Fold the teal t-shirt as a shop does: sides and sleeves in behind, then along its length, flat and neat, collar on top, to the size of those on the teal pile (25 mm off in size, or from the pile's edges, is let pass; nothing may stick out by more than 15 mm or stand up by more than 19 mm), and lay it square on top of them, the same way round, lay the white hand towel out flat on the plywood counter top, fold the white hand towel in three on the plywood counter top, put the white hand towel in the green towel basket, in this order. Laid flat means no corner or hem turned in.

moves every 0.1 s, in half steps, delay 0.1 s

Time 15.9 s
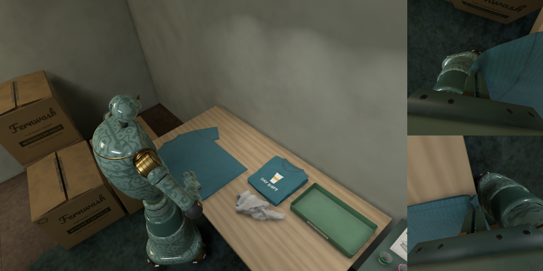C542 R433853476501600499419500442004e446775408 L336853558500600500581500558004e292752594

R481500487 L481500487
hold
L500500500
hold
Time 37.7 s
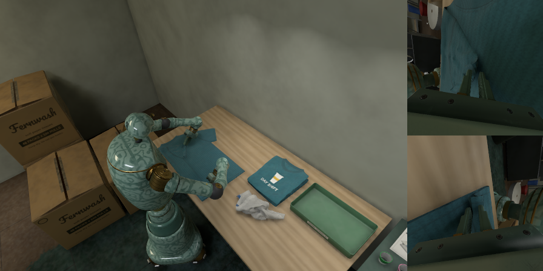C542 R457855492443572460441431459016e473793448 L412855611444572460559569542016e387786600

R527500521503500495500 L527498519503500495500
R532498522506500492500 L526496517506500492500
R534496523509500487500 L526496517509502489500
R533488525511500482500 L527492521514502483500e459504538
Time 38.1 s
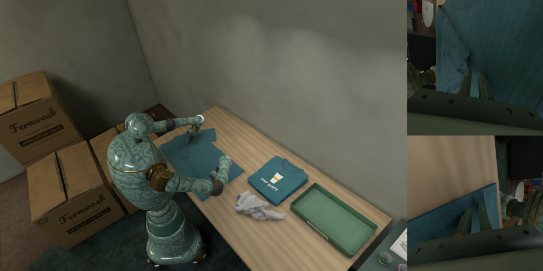C542 R464855497447576463438435456016e474791452 L418855615447576462562565544016e396783593

R535480527514500479500 L527484521514500479500e428510558
R535474525516500478500 L526474523516498476500
R535470525514500479500 L524470516514500479500
R534468523513500481500 L523470514513500481500
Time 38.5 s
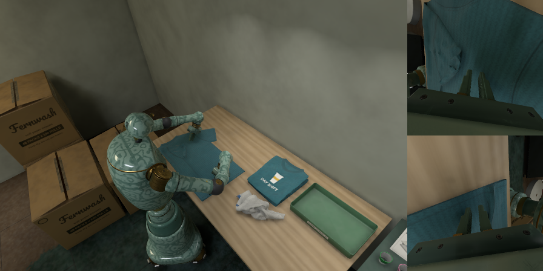C542 R471851503460587471429450450016e476788450 L424851620460587471571549550016e383784604

R532468523512500484500 L521470514512500484500
R527474519510500486500 L516472512509500487500
R524476516509500489500 L513476509507500487500
R513486509504500492500 L508486504504500492500
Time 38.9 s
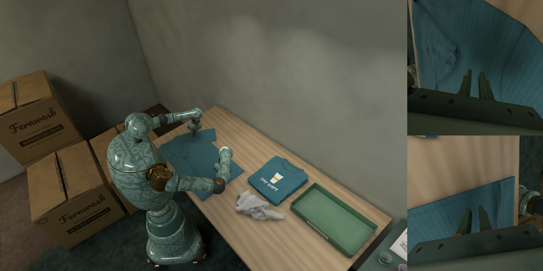C542 R478844508470593479424464447016e477785450 L428844623470593479576536554016e377782608

L503496501
L500500500
hold
hold
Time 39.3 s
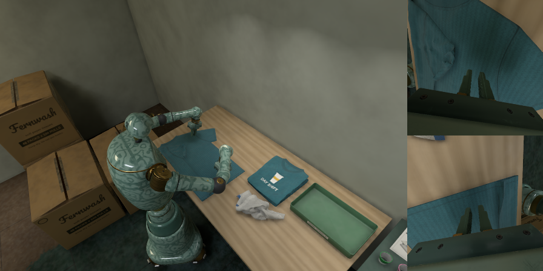C542 R479843509472594480423466446016e478785450 L429843623472594480577534554016e377782609

hold
hold
R499498498
L497498499
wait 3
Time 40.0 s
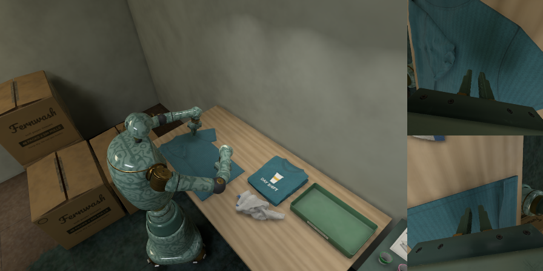C542 R479843508472594480423466446016e478785450 L429843623472594480577534554016e377782609

R494500495502500499497 L494500494504494499540
R487500491503500497500 L486500488505486496540
R484498488503500497500 L478500484505482496540
R481498487503500497500 L478498482505482496527
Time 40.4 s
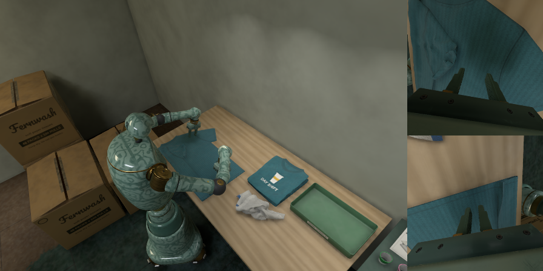C542 R477843507474595482422468446016e478785446 L426843621476595481573531562057e371783611

R483500484503500495500 L477500480507480496500
R481500485505500494500 L477500480507478496500
R480500483505500494500e496512472 L473500479507476496500
R478500482505500494500 L472500477509474495500
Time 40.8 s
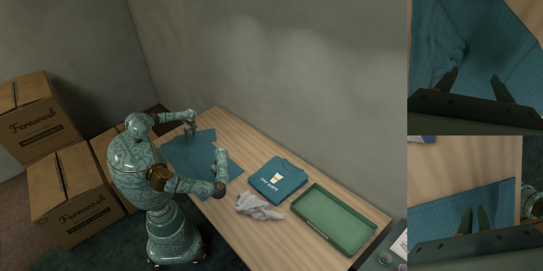C542 R473843504478596484421473445013e477787440 L421843617482597483562524575075e360783615

R478500482505500494500 L471500475509472495500
R475502480505500494500 L471500473509472495500
R475502479505500494500 L471502473509470495500
R474502477504500492500 L470502476511470495500
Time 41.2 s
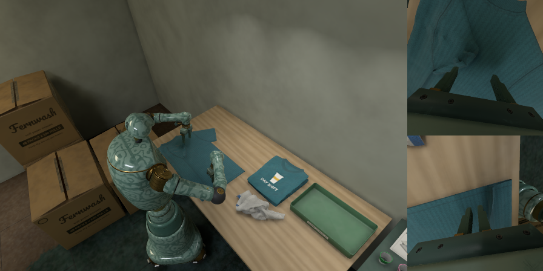C542 R468844499483598488420479444013e476788434 L415844611489599487544516588075e348782617

R472502477506500492500 L471502475511470495500
R472502477506500494500 L471502473511468495500
R474504477505500494500 L471502473511468495500
R472504477504500492500 L471502473510468493500
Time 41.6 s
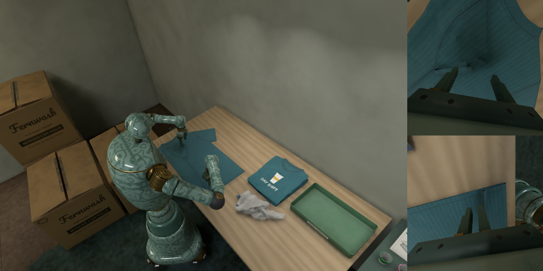C542 R462844494489599492419486443013e474789427 L408844606496600495522506597075e339780617

R472504477506500492500 L471506475509468495500
R471506475506500492500 L471506475507470496500
R468510472505500494500 L471510473506474498500
R466514471505500494500 L470514472502478499500
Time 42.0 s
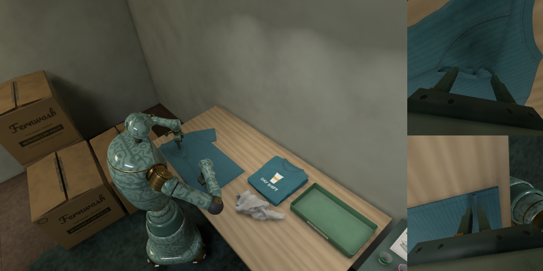C542 R455846489494600496418493443013e472790420 L402846600500600500500500600075e333779617

R468518472505500494500 L473518475500480500500
R474520477503500495500 L476520476498480501500
R480520483503500495500 L482520483500480500500
R486520488503500495500e480516483 L489520491500484500500
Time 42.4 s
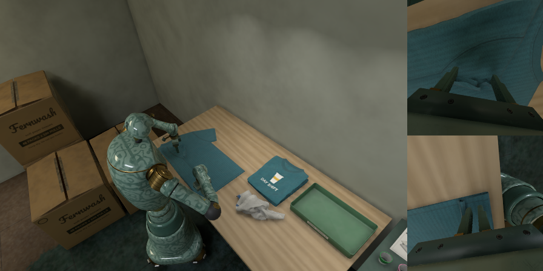C542 R450850484499600499418499443013e468792414 L397851595500600500484500599075e330779616

R494520494 L496518495500490500500
R499518498 L499516498
R500516500 L502516499
R500516500 L502514499
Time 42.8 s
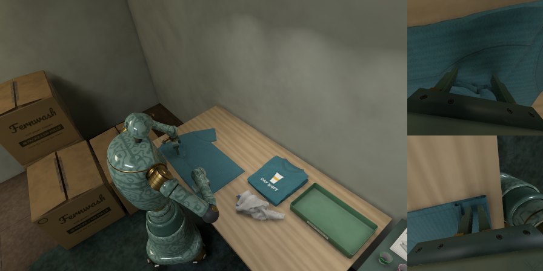C542 R449855483500600500418500442013e465795413 L397855595500600500480500598075e330781615

R500514500 L502512499
R500512500 L503510501
L503506501
hold
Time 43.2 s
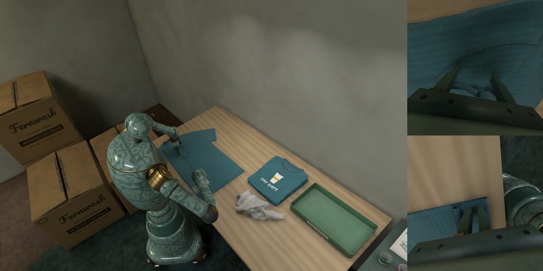C542 R449857483500600500418500442013e464796413 L397857595500600500480500598075e331783615

R500500500 L500500500
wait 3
R503498501 L508500504
R505500503 L516500505
R508500506 L523500507
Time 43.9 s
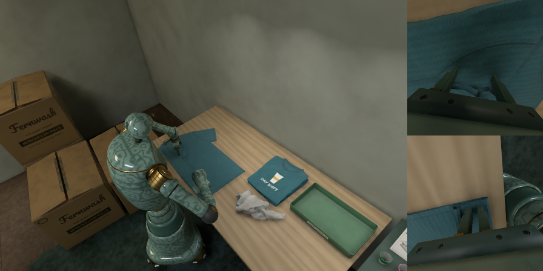C542 R449857483500600500418500442013e465796413 L399857595500600500480500598075e332783615

R509500508 L526500509
R511500509 L528498510
R516498510 L529498512
R521498512 L531500513
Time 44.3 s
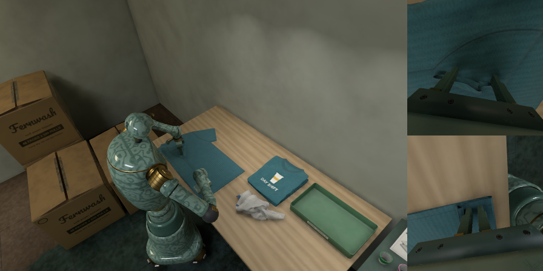C542 R452858485500600500418500442013e465796415 L404857597500600500480500598075e337785615

R522500516 L534500515500500500500
R527500519 L536500516
R529500520 L538500520
R532500523 L539500519500500500500
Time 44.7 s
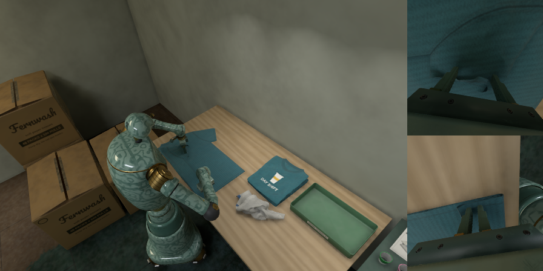C542 R457857489500600500418500442013e467796418 L412857601500600500480500598075e344788614

R535500525 L539500519
R535498527 L538500522
R535498527 L536498522
R537498526 L536498520500502500500
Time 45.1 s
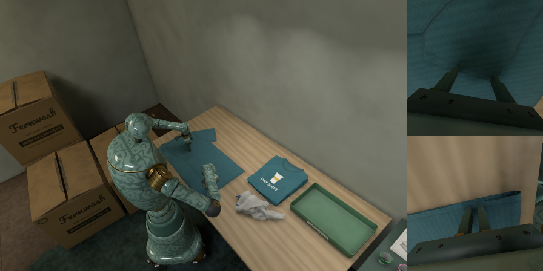C542 R465858495500600500418500442013e469796424 L421857606500600500480500598075e351789613

R535496527 L536496520500506500500
R537484526 L532484522502510499500
R539472530 L529472520502514499500
R539464530 L527464519500516500500
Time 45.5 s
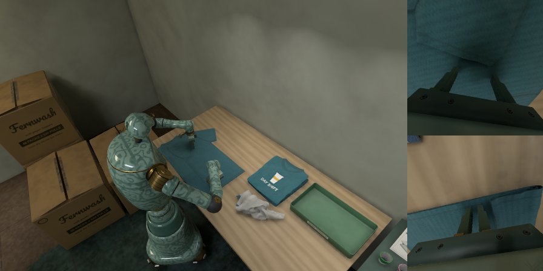C542 R474855501500600500418500443013e472794430 L428855610499600500485500599075e358788612

R536460529 L527460519500514500500
R533462525 L522462516500512500500
R528468523 L517470514500510500500
R514482512 L511482507
